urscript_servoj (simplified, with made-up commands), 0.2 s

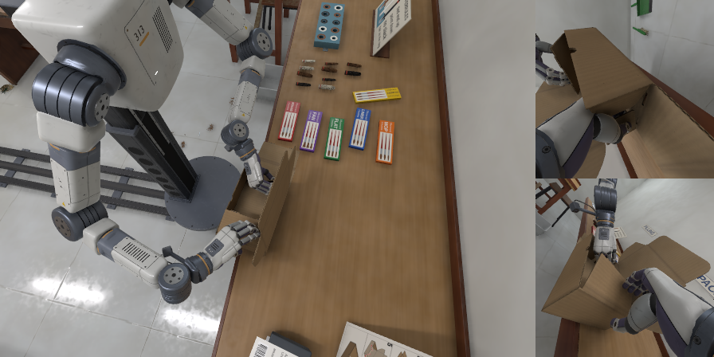R joints -22 29 28 103 100 -73 -99, 393 -351 897, 49 28 -82, 28 85 46, 62, tips 15 9 125, 21 86 125, 4 85 125, -13 86 122, -28 89 109. L joints 42 11 -97 96 -13 -53 -4, 443 -133 828, 83 6 -56, 5 98 19, 0, tips 15 -44 122, 19 -56 125, 4 -55 124, -12 -51 121, -27 -53 109. Torso joints 783. Base. Camera 518 -500 1676, -11 41 -90, 98 20 -3
right: servoj([-0.3797, 0.5100, 0.4891, 1.8062, 1.7444, -1.2726, -1.7239])
right: rq_move(91)
right: set_thumb([0.015, 0.009, 0.125])
right: set_index([0.021, 0.086, 0.125])
right: set_middle([0.004, 0.085, 0.125])
right: set_ring([-0.013, 0.086, 0.122])
right: set_little([-0.028, 0.089, 0.109])
left: servoj([0.7251, 0.1879, -1.6865, 1.6694, -0.2220, -0.9325, -0.0655])
left: rq_move(255)
left: set_thumb([0.015, -0.044, 0.122])
left: set_index([0.019, -0.056, 0.125])
left: set_middle([0.004, -0.055, 0.124])
left: set_ring([-0.012, -0.051, 0.121])
left: set_little([-0.027, -0.053, 0.109])
set_torso([0.783])
set_base([0.000, 0.000, 0.0000])

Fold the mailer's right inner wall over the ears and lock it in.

right: servoj([-0.3669, 0.4892, 0.4646, 1.7977, 1.7244, -1.2545, -1.7510])
right: rq_move(98)
right: set_thumb([0.015, 0.011, 0.125])
right: set_index([0.021, 0.083, 0.126])
right: set_middle([0.004, 0.084, 0.125])
right: set_ring([-0.013, 0.084, 0.122])
right: set_little([-0.028, 0.086, 0.110])
left: servoj([0.7184, 0.1862, -1.6905, 1.6584, -0.2454, -0.9299, -0.0604])
left: set_thumb([0.018, -0.069, 0.109])
left: set_index([0.020, -0.034, 0.114])
left: set_middle([0.004, -0.054, 0.123])
left: set_ring([-0.012, -0.050, 0.120])
set_base([0.000, 0.000, -0.0001])
